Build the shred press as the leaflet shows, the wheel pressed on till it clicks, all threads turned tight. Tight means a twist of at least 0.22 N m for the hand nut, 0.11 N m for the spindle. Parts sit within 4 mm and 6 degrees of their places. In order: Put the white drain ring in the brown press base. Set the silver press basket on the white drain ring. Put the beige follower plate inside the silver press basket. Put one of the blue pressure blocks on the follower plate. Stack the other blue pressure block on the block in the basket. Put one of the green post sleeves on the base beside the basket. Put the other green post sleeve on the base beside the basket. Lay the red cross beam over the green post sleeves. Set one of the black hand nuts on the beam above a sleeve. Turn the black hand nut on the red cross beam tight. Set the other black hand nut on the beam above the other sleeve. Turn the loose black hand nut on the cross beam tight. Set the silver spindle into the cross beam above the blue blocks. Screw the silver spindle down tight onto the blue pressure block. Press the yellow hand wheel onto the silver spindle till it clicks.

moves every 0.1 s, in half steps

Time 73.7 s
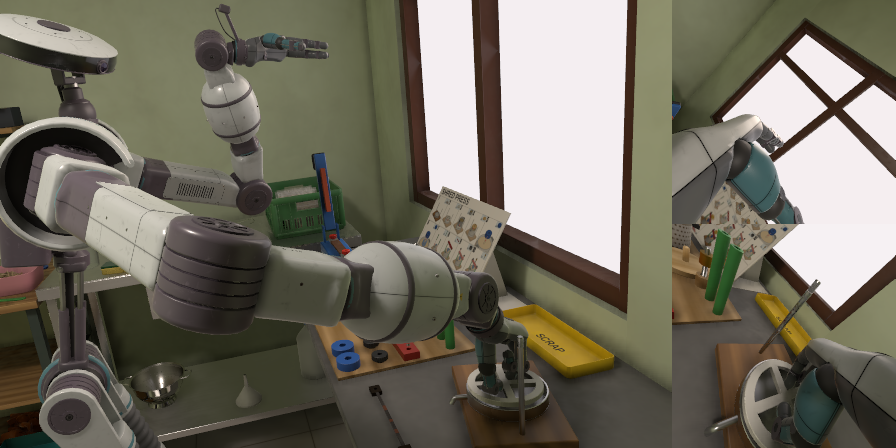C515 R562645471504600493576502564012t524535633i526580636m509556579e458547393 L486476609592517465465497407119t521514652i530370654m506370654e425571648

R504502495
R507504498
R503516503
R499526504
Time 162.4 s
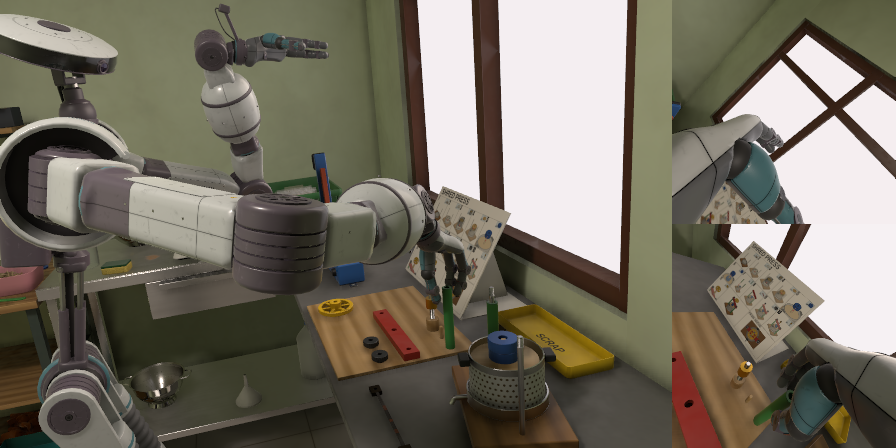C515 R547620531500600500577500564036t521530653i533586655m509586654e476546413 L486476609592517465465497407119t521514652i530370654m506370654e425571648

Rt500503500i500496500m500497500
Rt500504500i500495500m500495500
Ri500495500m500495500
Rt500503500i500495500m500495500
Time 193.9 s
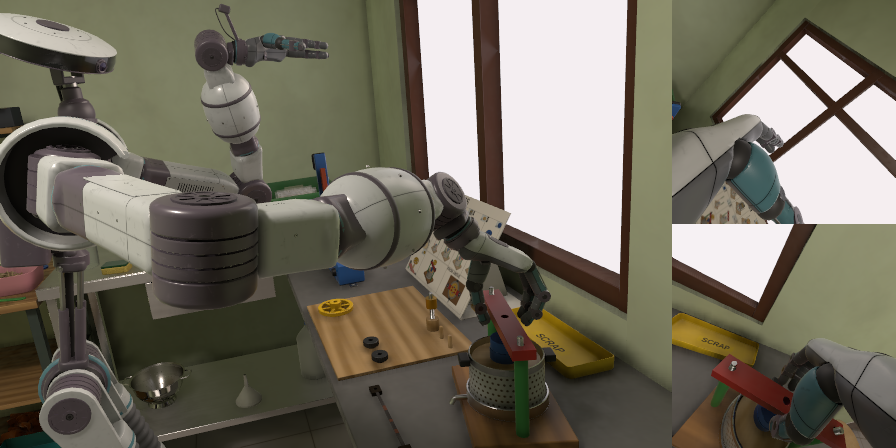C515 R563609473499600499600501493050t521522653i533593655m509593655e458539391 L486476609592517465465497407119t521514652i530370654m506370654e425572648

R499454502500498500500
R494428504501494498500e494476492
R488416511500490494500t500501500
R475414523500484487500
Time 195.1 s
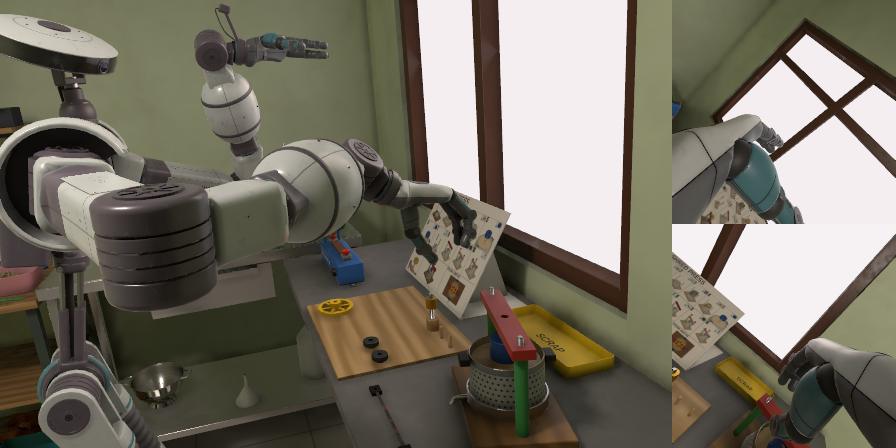C515 R541582497531595502588470537048t521524653i533592655m509592655e448534383 L486476609592517465464497407119t521514652i530370654m506370654e425572648

R445538564494464498500
R448544560494464500500
R448552559493464502500
R451556557494464500500
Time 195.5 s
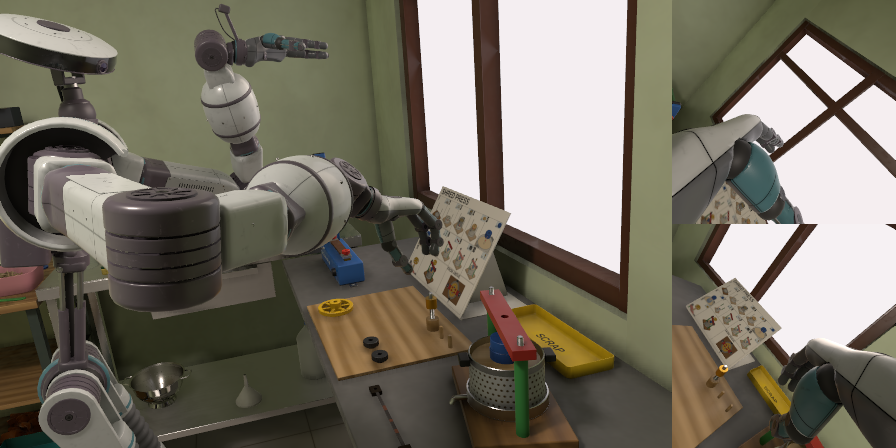C515 R529591510531595506575472560048t521524653i533592655m509592655e450536385 L486476609592517465465497407119t521514652i530370654m506370654e425572648

R454556556494464500500
R452560555493466502500
R455560552492466504500
R459562552492468510500e534508531
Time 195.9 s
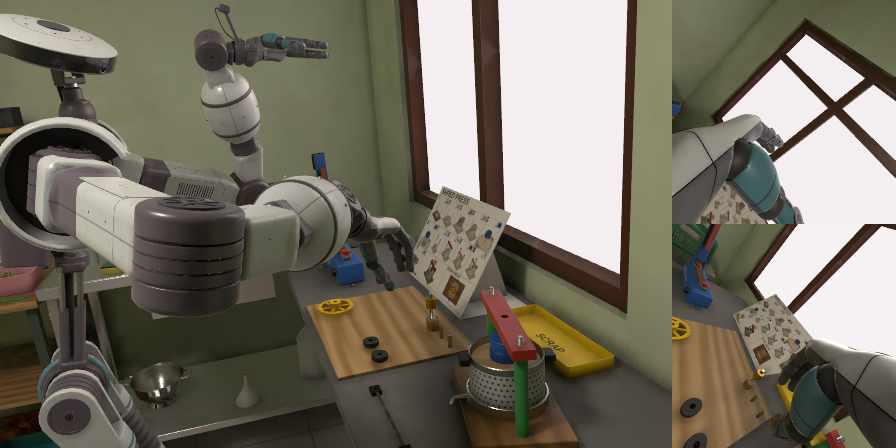C515 R520602521529595508559475577048t521524653i533592655m509592655e455539389 L486476609592517465465497407119t521514652i530370654m506370654e425571648

R465560547490470516500
R467560546488472521500
R469566542490474524500
R474568540490476524500
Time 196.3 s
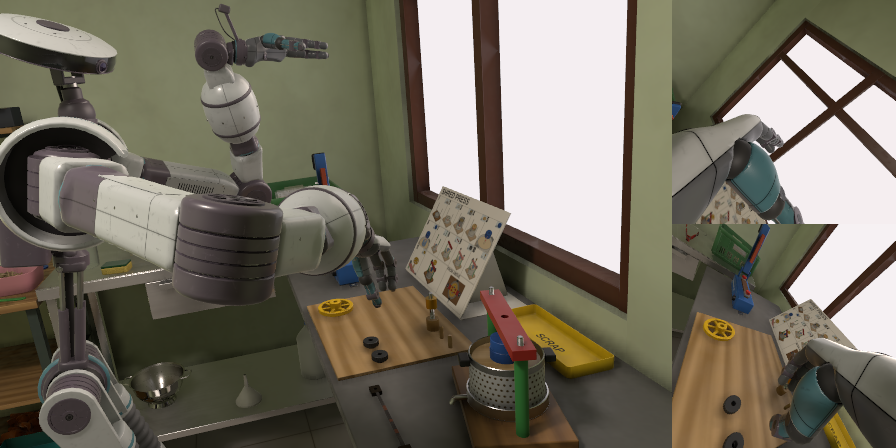C515 R511616531516599506542488590048t521524653i533592655m509592655e464541398 L486476609592517465465497407119t521514652i530370654m506370654e425572648

R475572536490478522500
R482566528492482516500
R488558517494486511500e525512532
R493542508e514508520
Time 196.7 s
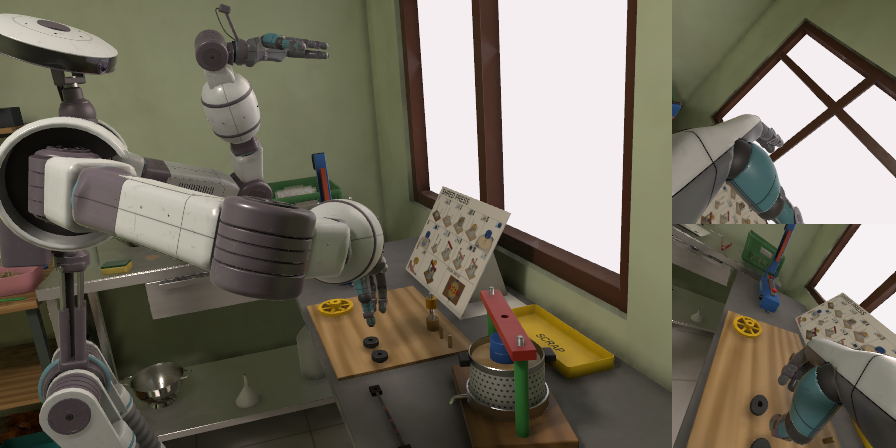C515 R506631538502600500529499596048t521524653i533592655m509592655e472545407 L486476609592517465465497406119t521514652i530370654m506370654e425571648

R497530501499498502500
R498524499
R500520500
R500518500
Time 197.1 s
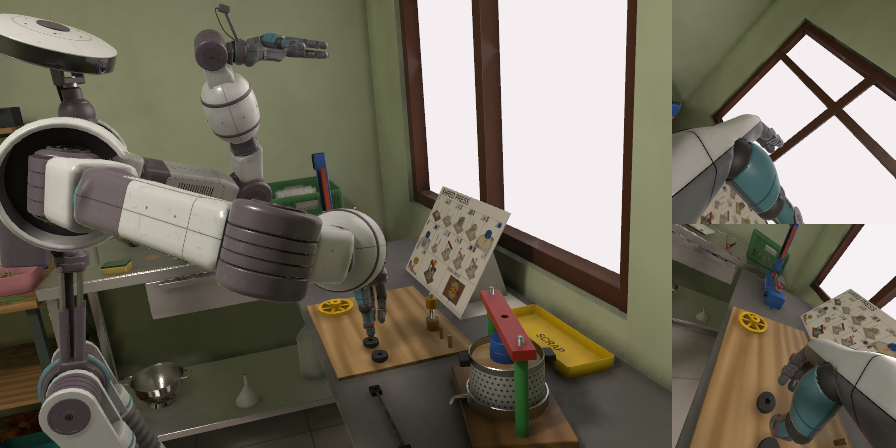C515 R505638538500600500527500596048t521524653i533592655m509592655e473547409 L486476609592517465465497407119t521514652i530370654m506370654e425571648

R500516500
R500510500
hold
hold
hold
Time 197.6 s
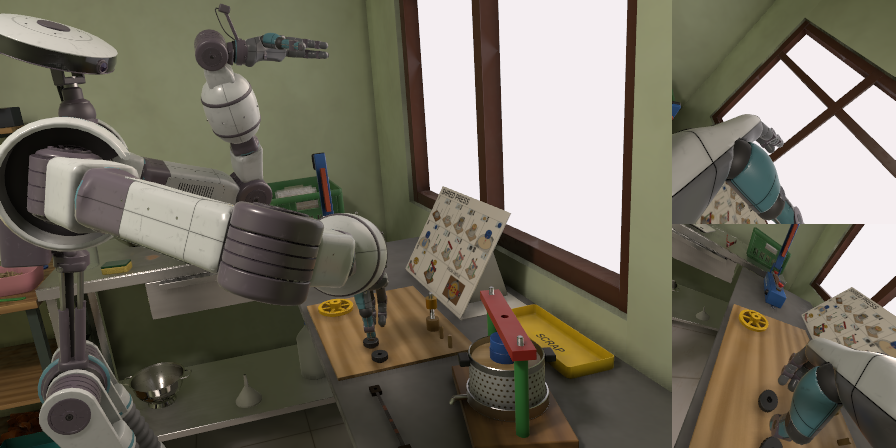C515 R505640538500600500527500596048t521524653i533592655m509592655e473548409 L486476609592517465465497407119t521514652i530370654m506370654e425571648

R500502500
hold
hold
hold
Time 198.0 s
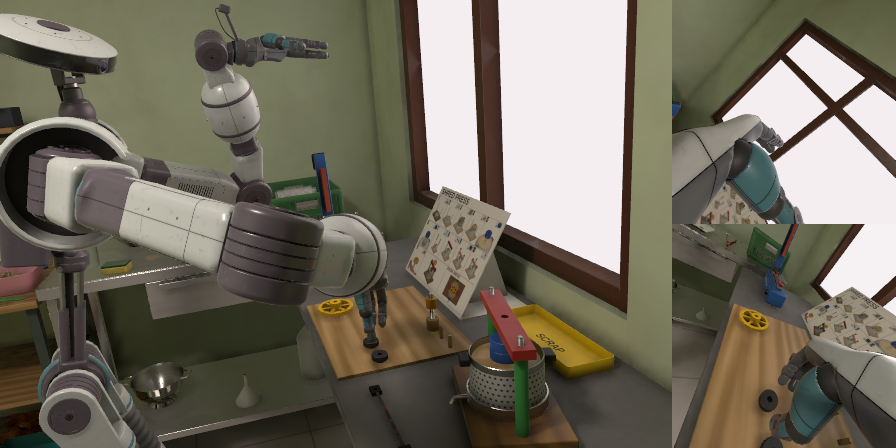C515 R505640538500600500527500596048t521524653i533592655m509592655e473548409 L486476609592517465465497407119t521514652i530370654m506370654e425572648

R489510509
R477524518
R480538516
R490544509
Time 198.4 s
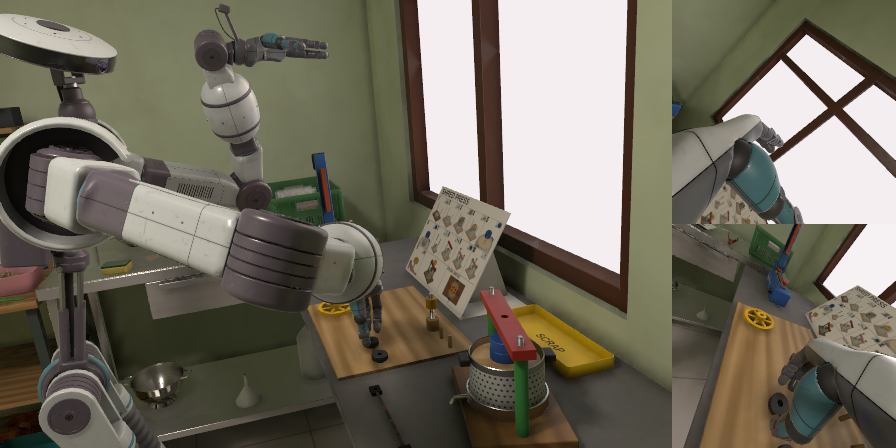C515 R502645541500600499527501596048t521524653i533592655m509592655e474551411 L486476609592517465465497407119t521514652i530370654m506370654e425572648

R497538503
R498526499
R499512497
hold
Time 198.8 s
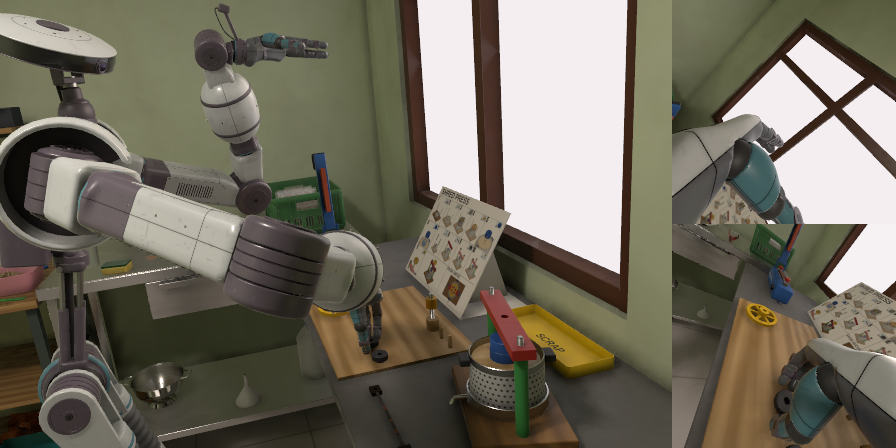C515 R502650541500600500527500596048t521524653i533592655m509592655e474554413 L486476609592516465465497407119t521514652i530370654m506370654e425571648

Ri501500500
Ri501500500
Rt500501500i501499500m500498500
R501506498t500504500i500495500m500495500
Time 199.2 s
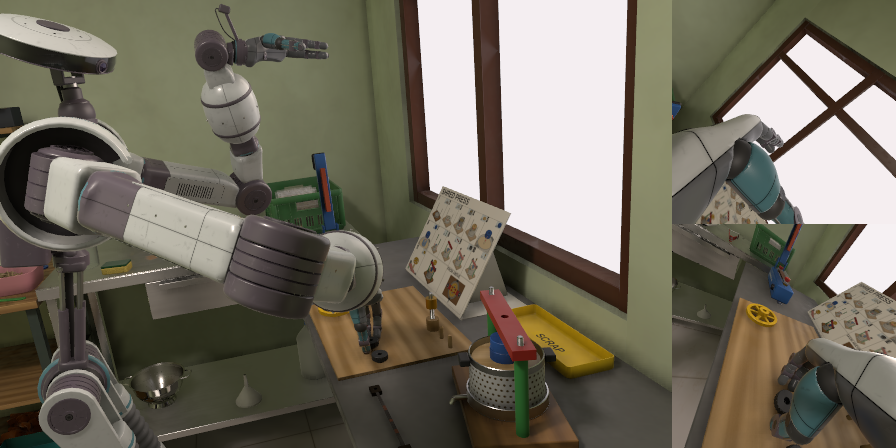C515 R502650541500600500527500596047t521524653i534592654m509592655e474554413 L486476609592517465465497407119t521514652i530370654m506370654e425572648

R500502500
R500498500m500495500e501492498
R501494498t500504500i500495500m500495500e501490498
Rt500504500i500495500m500495500
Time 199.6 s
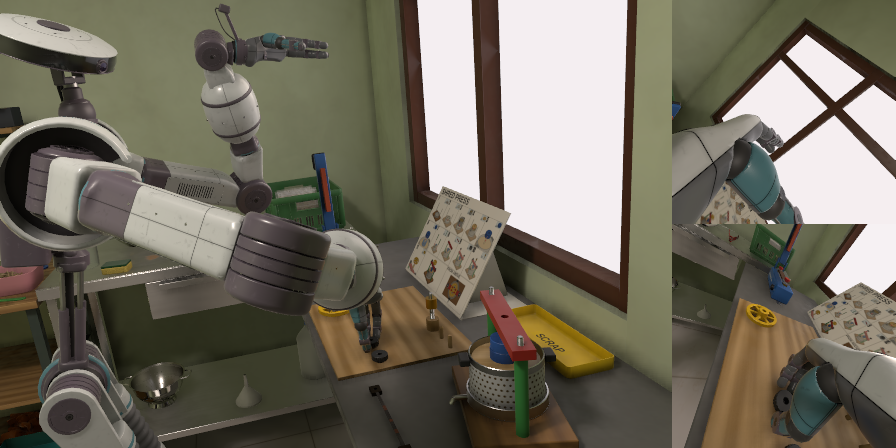C515 R502649541500600500527500596038t521528653i534587654m509585655e474552412 L486476609592516465465497407119t521514652i530370654m506370654e425571648

Rt500503500i500495500m500495500
Rt500504500i500495500m500495500
Rt500499500i500495500m500499500
Ri500495500
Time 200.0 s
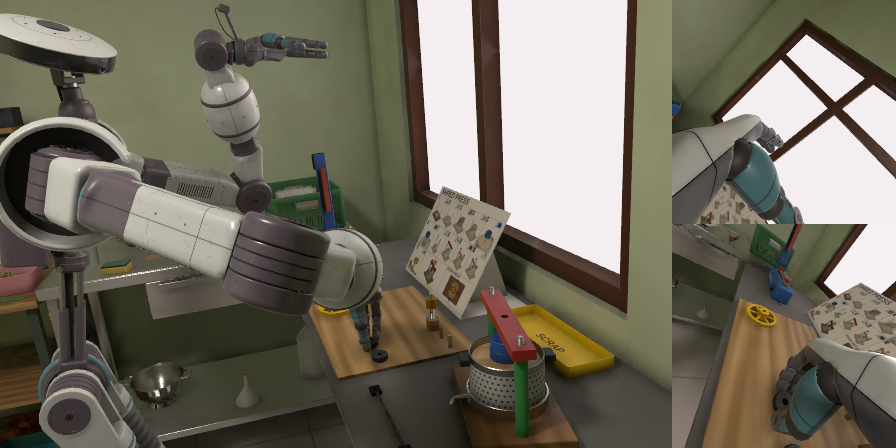C515 R502649541500600500527500596031t521529653i534580655m509582655e474552412 L486476609592516465465497407119t521514652i530370654m506370654e425571648

Ri500495500
Ri500495500
Ri500495500
R500496500t500504500i500499500m500498500
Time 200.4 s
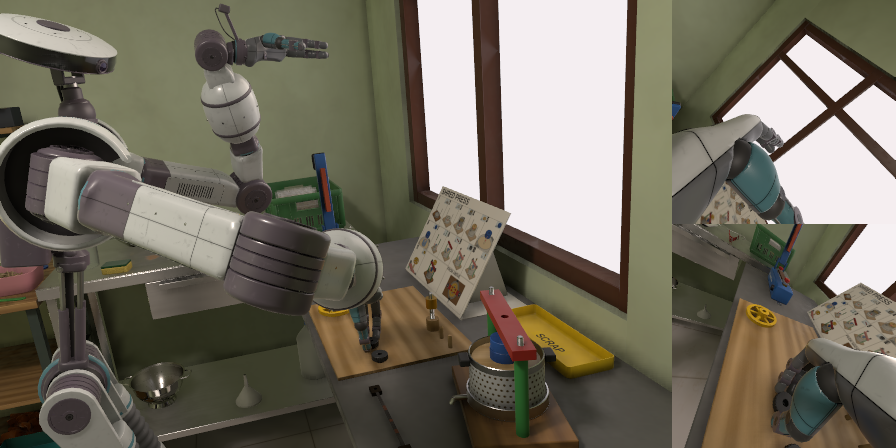C515 R502649541500600500527500596030t521528653i534574655m509582655e474552412 L486476609592517465465497407119t521514652i530370654m506370654e425571648

R500478500t501509499i499499499m499496499
R502454501501498498500t501510499i499498499
R508428494504492493500t501508498m500496498
R515414486507486485500t500509498i500495499m500495498
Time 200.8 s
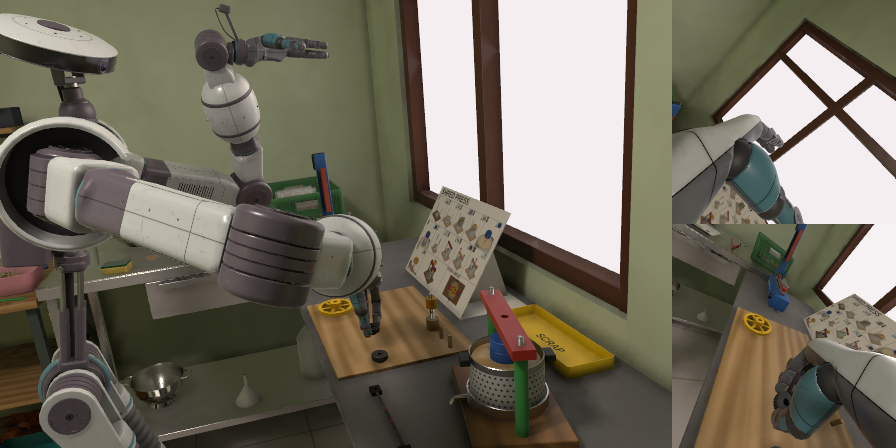C515 R503637540504600502523497597026t522532653i533575655m509581655e473549410 L486476609592516465464497407119t521514652i530370654m506370654e425571648

R527418477507482479500t500510498i499494498m500494498
R537432470506478475500t500512498m500493498e476462460
R546442465505478472500t500514497i499494498m500492497e476466464
R552446465503476473500e477470469
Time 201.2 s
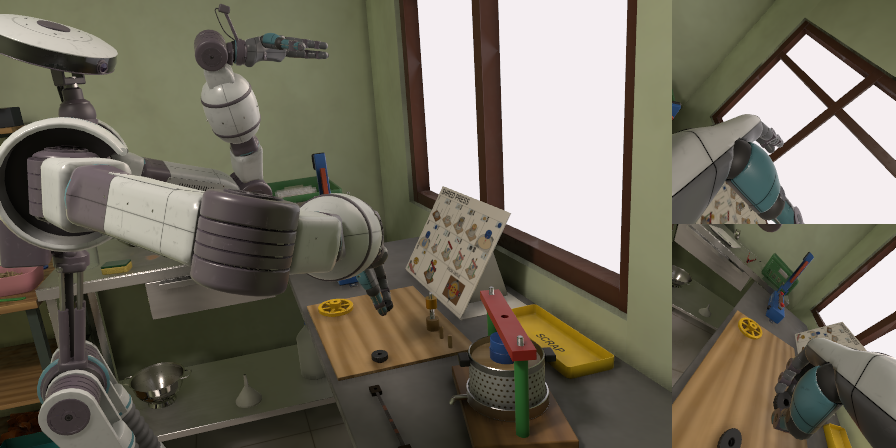C515 R512623534523597509506490599025t522532653i533573654m509580654e468541401 L486476609592517465464497407119t521514652i530370654m506370654e425572648

R560448461496474480500t500516496i499492498m499490497
R570448456492470487500t500518496i499491498
R576452452487468494500
R583452450484466497500
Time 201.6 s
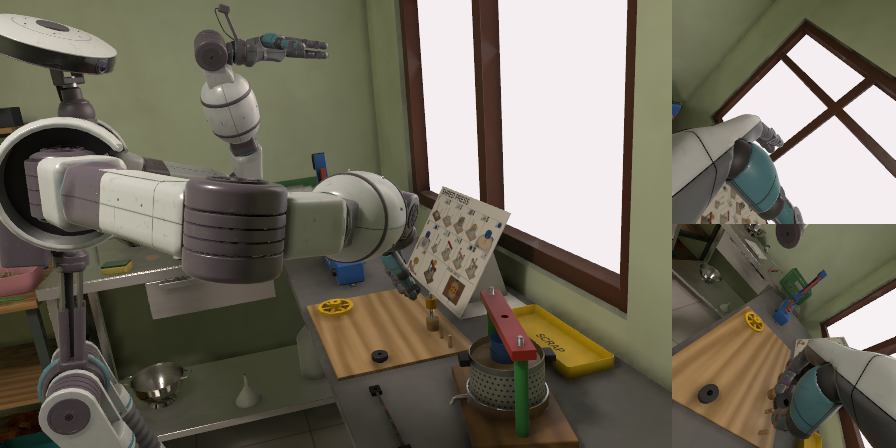C515 R528611525529595509483496598024t521532653i534572655m509580655e466536399 L486476609592517465465497407119t521514652i530370654m506370654e425572648

R584450451484466497500m500490496
R583452450484468499500
R579456453483470507500e540484545
R576458456483472518500e551482562
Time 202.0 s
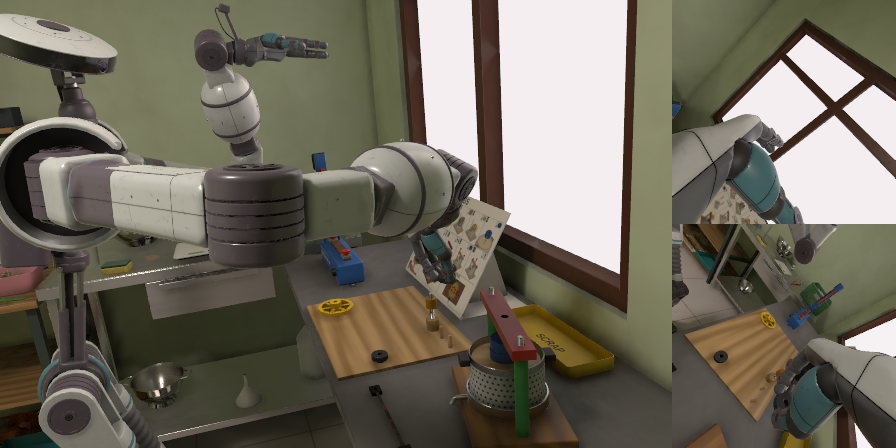C515 R543602515527596507462504592024t521532653i534572655m509580655e471534405 L486476609592517465465497407119t521514652i530370654m506370654e425571648

R574462462485476525500e556486576
R574464464487478527500
R567468466489482526500
R558474467490486522500
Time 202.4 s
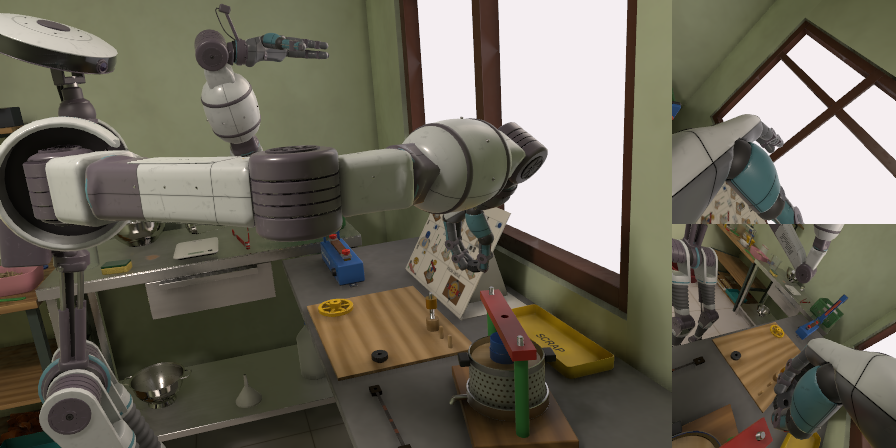C515 R558594507508600503446502584024t521532653i534572655m509580655e482532421 L486476609592517465465497406119t521514652i530370654m506370654e425571648

R546476471493490515500
R535480478493494508500
R522496486
R510510495
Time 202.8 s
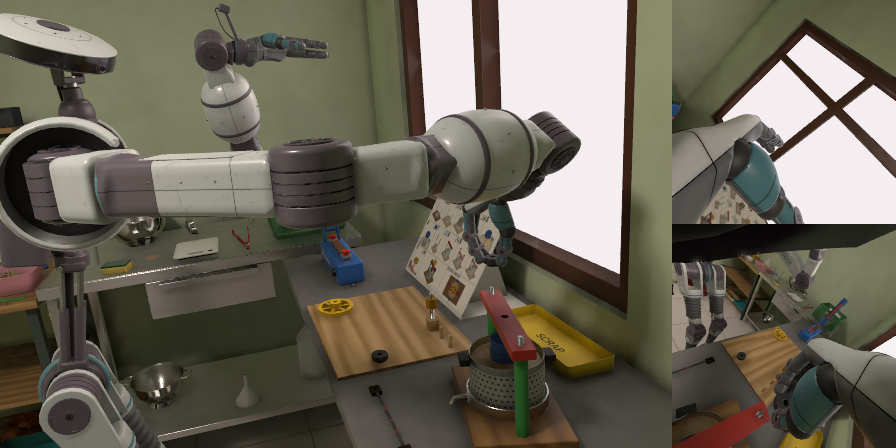C515 R565591502500600501442500581024t521532653i534572655m509580655e488531432 L486476609592517465465497407119t521514652i530370654m506370654e425571648

R503518499
R501518498
R500512500
R500506500
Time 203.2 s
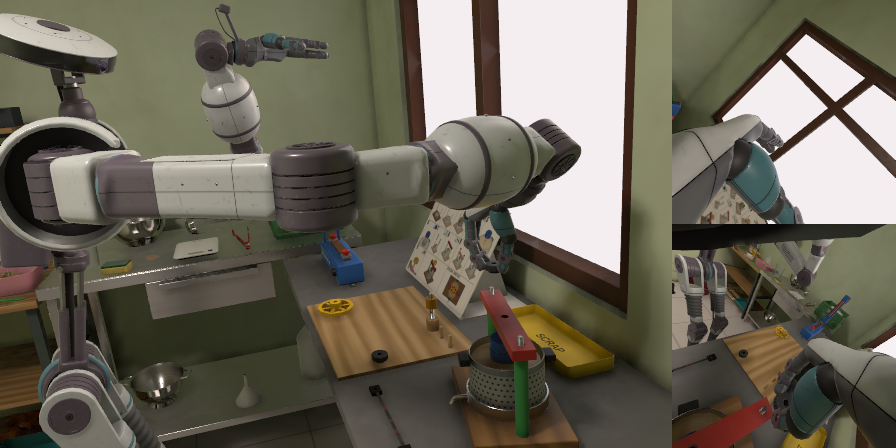C515 R566594502500600500442500581024t521532653i534572655m509580655e488532432 L486476609592517465465497407119t521514652i530370654m506370654e425571648

hold
hold
R495508490506500500500e494500485
R489514482510500501500
R487516475510500501500
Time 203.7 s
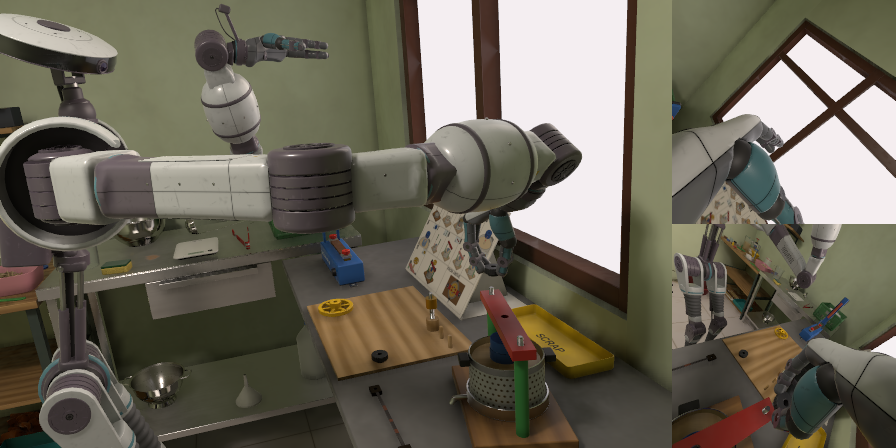C515 R565595500500600503442498581024t521532653i534572655m509580655e486533429 L486476609592517465465497407119t521514652i530370654m506370654e425572648

R488514479510500501500
R494512487
R499512497
R499510502
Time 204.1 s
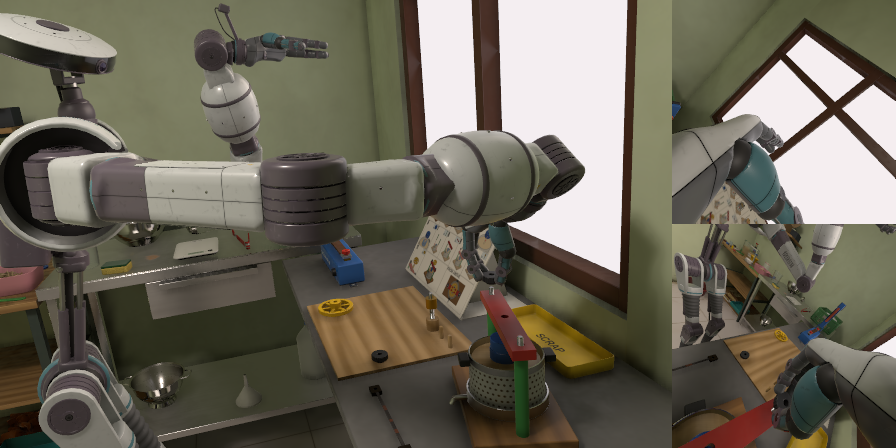C515 R563598497499600508442493581024t521532653i534572655m509580655e485535426 L486476608592517465465497407119t521514652i530370654m506370654e425571648

R499510502
R500508500
R501508498
R501508498
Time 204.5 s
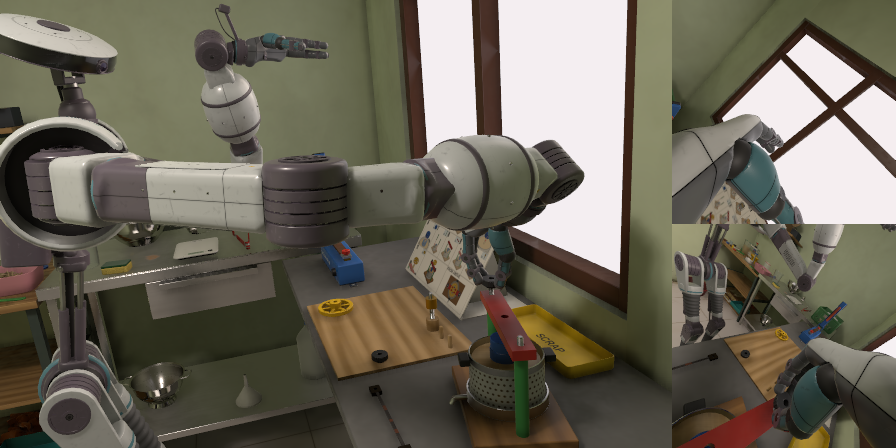C515 R563600497499600507442494581024t521532653i534572655m509580655e485536426 L486476609592517465465497407119t521514652i530370654m506370654e425571648

R500508500
R500508500
R500508500
R500508500
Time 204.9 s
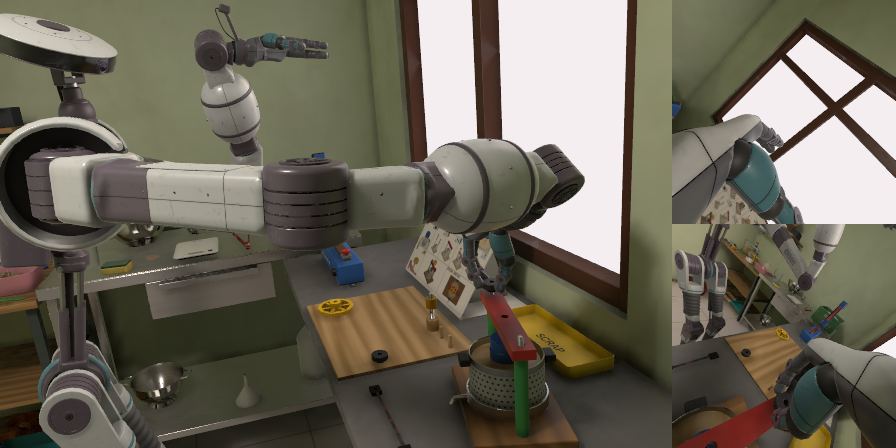C515 R563602497499600507442494581024t521532653i534572655m509580655e485537426 L486476609592517465465497407119t521514652i530370654m506370654e425571648

R500508500
hold
hold
hold
Rt500514497i499495498m499492497
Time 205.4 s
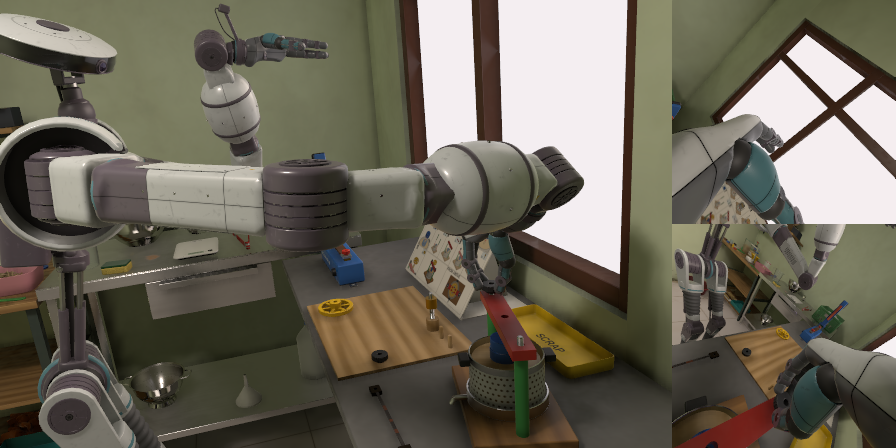C515 R563603497499600507442494581024t521532653i534572655m509580655e485537426 L486476609592517465465497407119t521514652i530370654m506370654e425572648

Rt500505499i499498499m500497499
R502502501498500499500t500499500i500501500m500501500
R502502501496500501500
R504502501494500500500t500499500
R504502499492500499500t500499500i500501500m500501500
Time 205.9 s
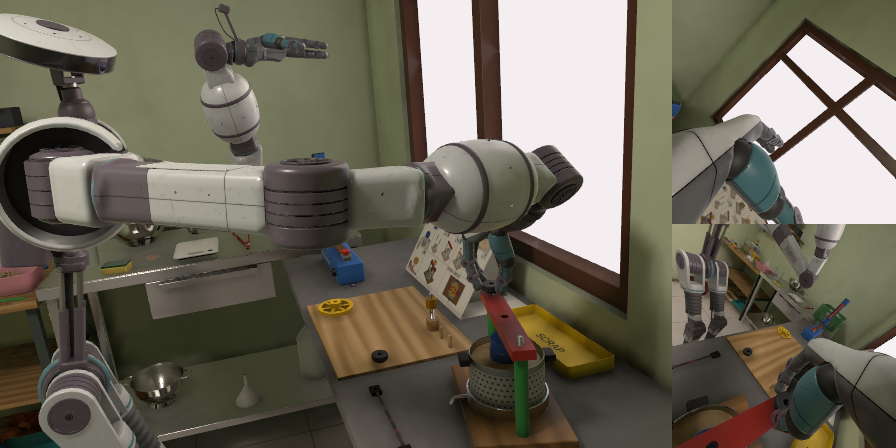C515 R563603497499600505442495581027t521530653i534574655m509582655e485537427 L486476609592517465465497407119t521514652i530370654m506370654e425572648

R504500499492500499500t500497500i500503500m500503500
R504500499494500500500t500494500i500508499m500506499
Rt500493500i500516499m500509499
Rt500496500i500517499m500507499
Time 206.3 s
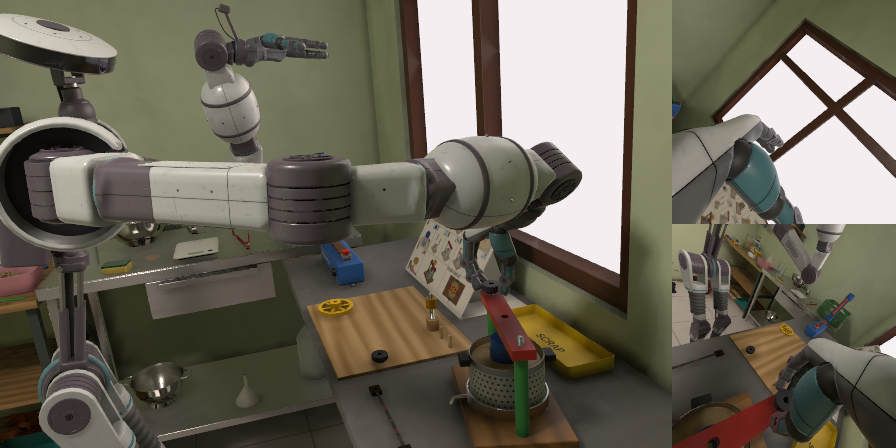C515 R564603497500600500442500581040t521525653i535583654m509588654e486536429 L486476609592517465465497407119t521514652i530370654m506370654e425572648

Rt500499500i499509500m500502500
Rt500501500i499500500
Rt500505500i499499500
Rt500507500i500496500m500496500
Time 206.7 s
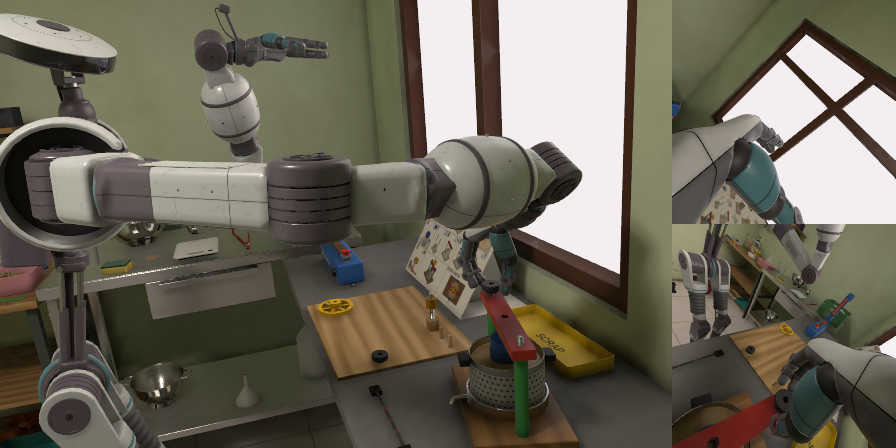C515 R564603497500600500442500581045t521525653i534591654m509590654e486536429 L486476609592516465465497407119t521514652i530370654m506370654e425571648

R500500500i500496500m500495500
Rt500504500m500495500
R500498500t500504500i500496500m500495500
Rt500504500i500496500m500495500
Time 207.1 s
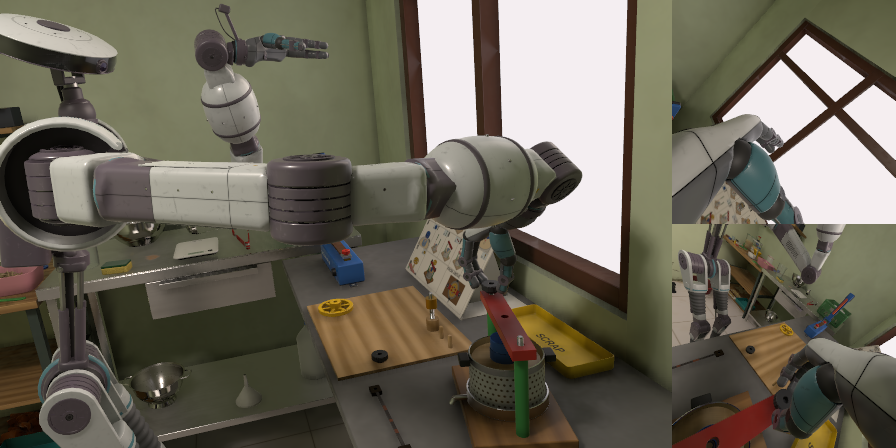C515 R564603497500600500442500581033t521532653i534587654m509585655e486536429 L486476609592517465465497407119t521514652i530370654m506370654e425572648

Rt500504500m499500500
Rt500499500i500496501m500501500
hold
Ri500495500
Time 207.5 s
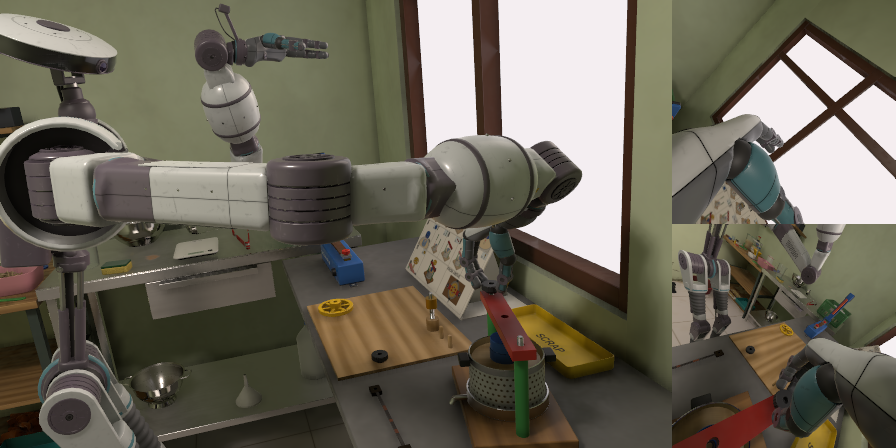C515 R564602497500600500442500581031t521533653i534582655m509586655e486536429 L486476609592517465465497407119t521514652i530370654m506370654e425571648

Ri500493500
Ri500493500
Rt500503499i500498499m500498499
Rt501510498i499497498m499495498
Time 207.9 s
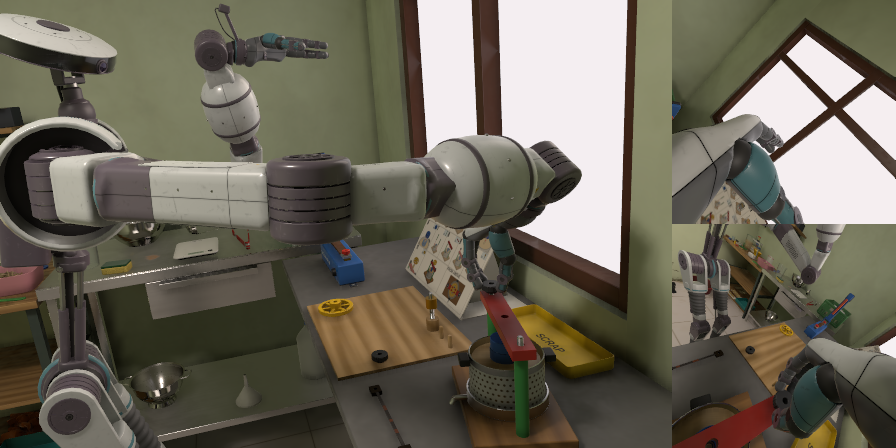C515 R564602497500600500442500581029t521532653i534578656m509585655e486536429 L486476609592516465465497407119t521514652i530370654m506370654e425571648

Rt501511498i499496498m499494498
Rt501508499m500496499
R500500500t501509498i499495498m500495498
Rt501510497i499494498m500494498
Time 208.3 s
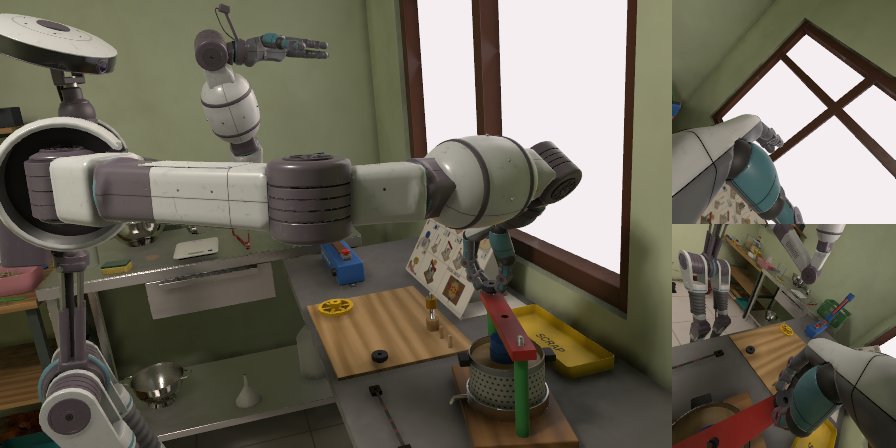C515 R564603497500600500442500581026t521535653i534578654m509584654e486536429 L486476609592517465465497407119t521514652i530370654m506370654e425571648

R500502500500506500500
R500500500500532500500t501511498i499494499m500494499e482492464
R501498498500562500500
R501498496501584498500t500512497i499493498m500494498
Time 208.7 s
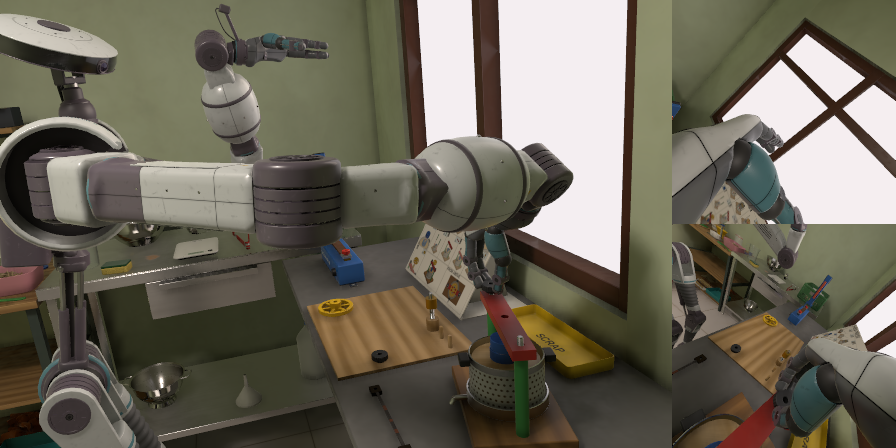C515 R564603497499600499469501595025t522535653i534578655m509584655e482535422 L486476609592516464464497407119t521514652i530370654m506370654e425572648

R501498496503594499500t500514496i499491497m499492497e441484406
R501498496504590499500t500515496i498490497m499491497
R501498496503580497500m499490497
R501498496503574497500
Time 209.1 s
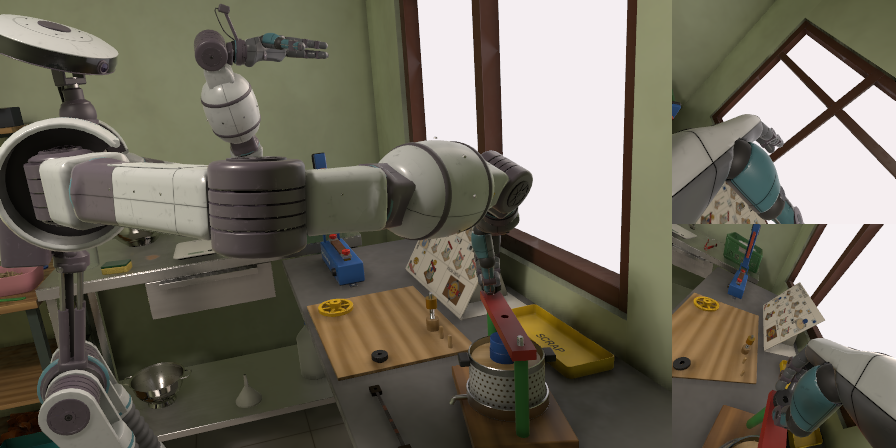C515 R563603498500600499532501595025t522536653i534578655m509584654e472532406 L486476609592516465464497407119t521514652i530370654m506370654e425572648

R501498496503568499500e468476464
R502496494503564499500
R502498494501562498500
R502498494501560498500
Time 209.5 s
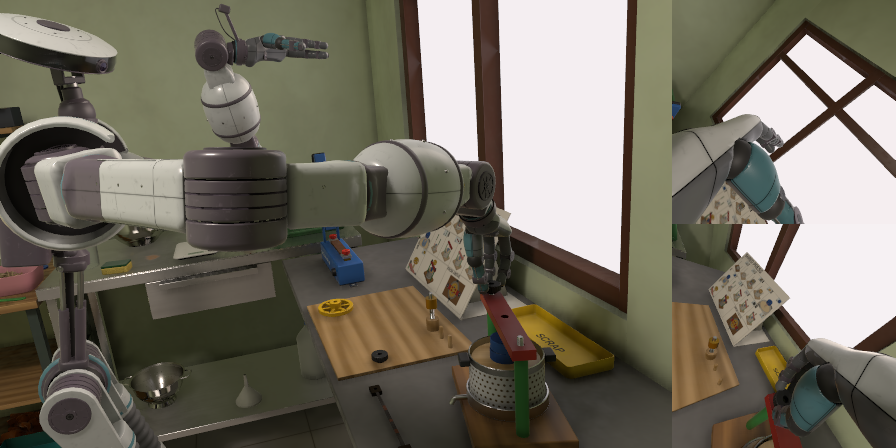C515 R563603498499600500571500570025t522536653i534579655m509584655e467528400 L486476609592516465465497407119t521514652i530370654m506370654e425571648

R502498494500562500500
R501498492500564500500
R501498492498564499500
R501498492498568499500
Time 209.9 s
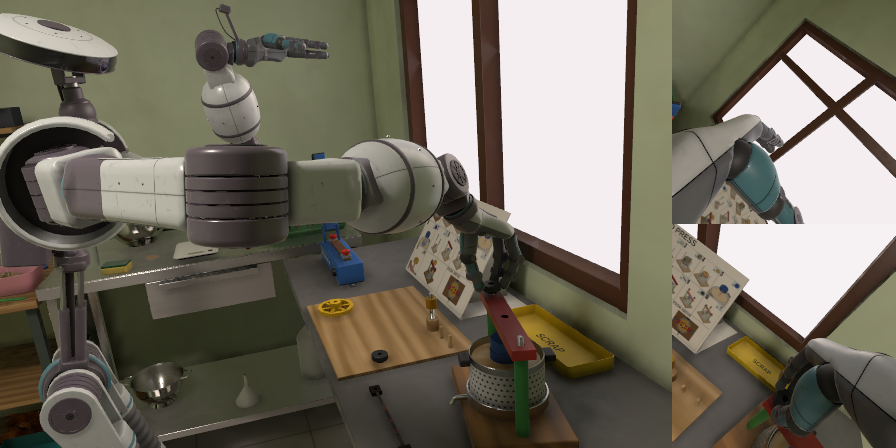C515 R563603498499600501593501536025t523537653i534579655m509584655e467527400 L487476609592517465465497407119t521514652i530370654m506370654e425571648

R500498494498576499500
R498498493498582499500
R499498491498592499500t498514496e545494555
R499498491497604501500e556490576
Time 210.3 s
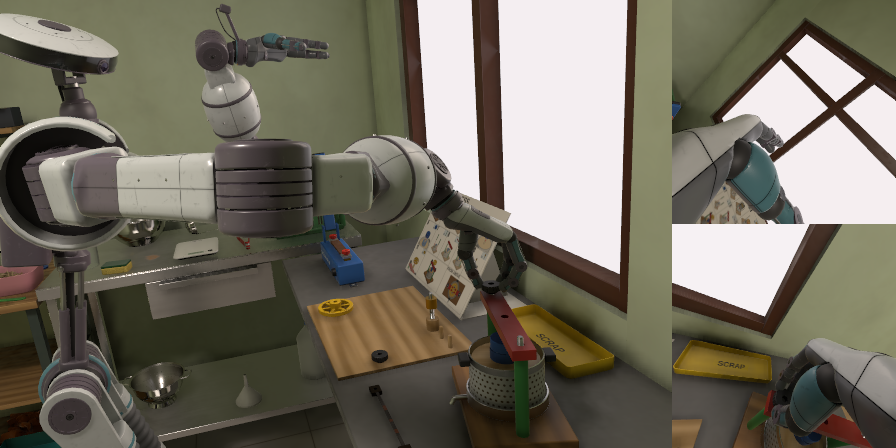C515 R564603498500600502595501468025t523536653i534579655m509584655e474527408 L487476609592517465465497406119t521514652i530370654m506370654e425571648

R498498493497612501500e562496591
R496498492497614501500
R494498492497612503500e554510601
R494498494497612503500e548510601
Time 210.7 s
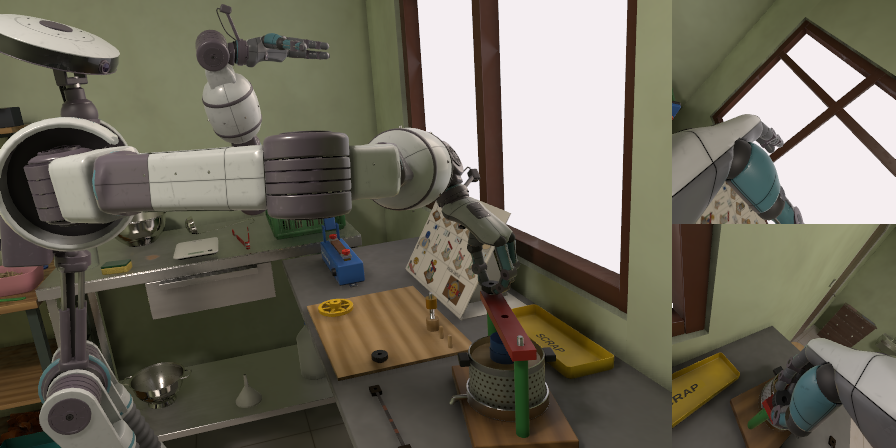C515 R565603498501600502550502413025t524535653i534578655m509583654e486528427 L487476609592517465465497406119t521514652i530370654m506370654e425571648

R493500496497612503500t496515495m500492497e541490603
R491502495496610505500e535460601
R491500497496600505500e528446592
R492502499497586503500t496517495i499493498m500494498e520452579
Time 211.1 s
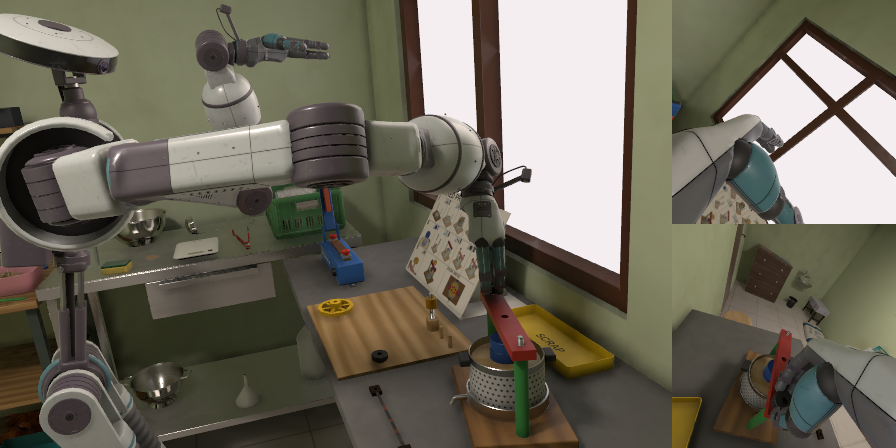C515 R565603497501600501473501404025t523534653i534577654m509581653e493522447 L487476609592517465465497406119t521514652i530370654m506370654e425572648

R492500499499554502500e509468547
R492500499499522502500
hold
hold
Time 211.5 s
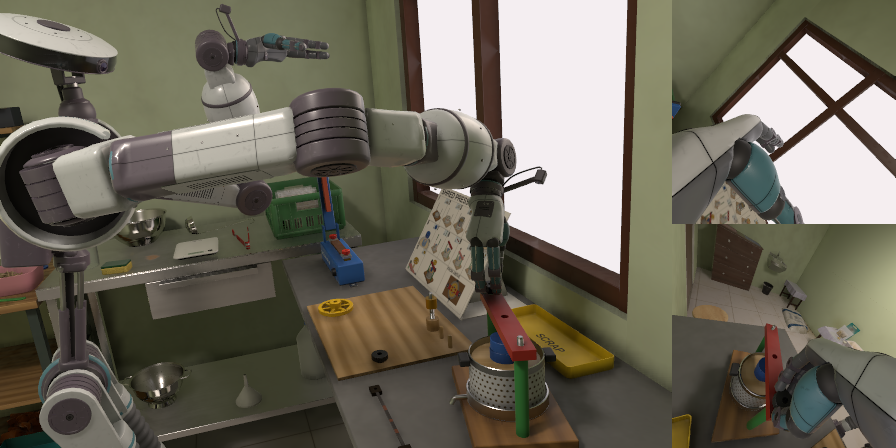C515 R565603497501600500450501413025t522534653i534577654m510582654e494518454 L487476609592517465465497407119t521514652i530370654m506370654e425572648

R493500502t497515496i499495498m499495498
R493498502t499506498i500498499m500498499
Rt500499500i499500500m501500500
R495498503i500501500m500501500
R497496501t499499500
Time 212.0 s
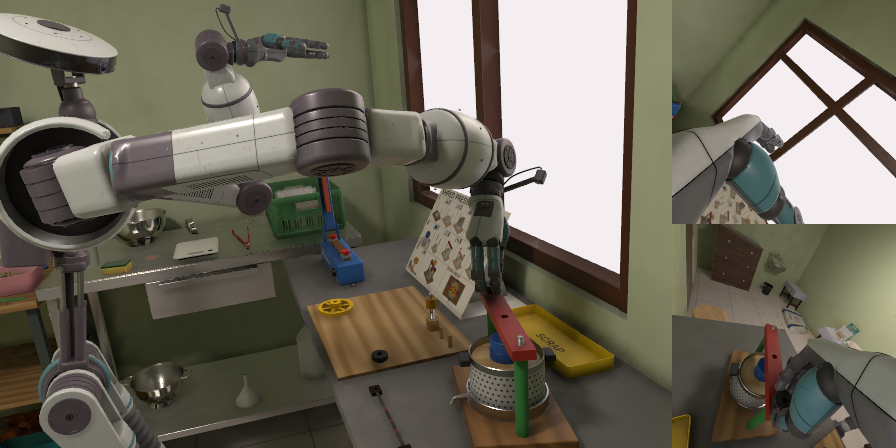C515 R565603497501600500450500413028t523532653i534578654m510583654e494518454 L487476609592517465465497407119t521514652i530370654m506370654e425572648

R497494501499494502500i500501500m500501500
R499494502499468502500t499498500i500502500m500502500
R499494502500440500500t499494500i499507500m500506500
R498494499501416498500i499512499m499506500e483466450
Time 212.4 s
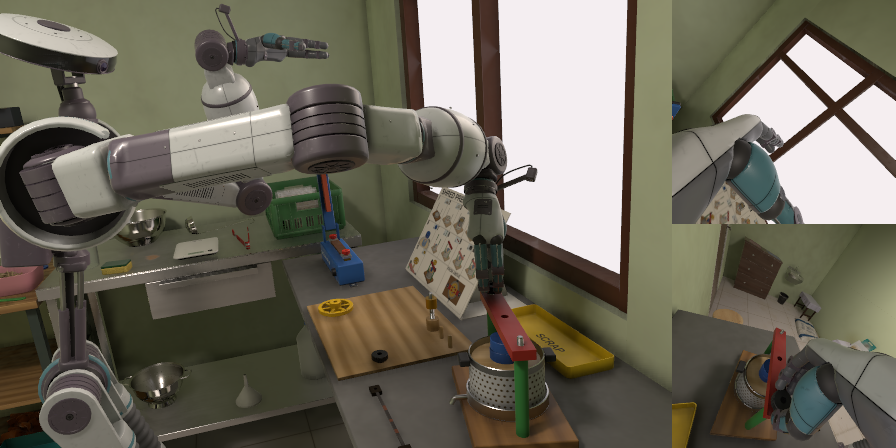C515 R565602498500600500465500406032t522531653i534581655m510585654e493515451 L486476609592517465465497407119t521514652i530370654m506370654e425571648

R498496499499400497500t500496500
R498498499498394499500t500499500i500504500e469468422
R498500499500394500500
R498500499500394500500m500500501e457488403
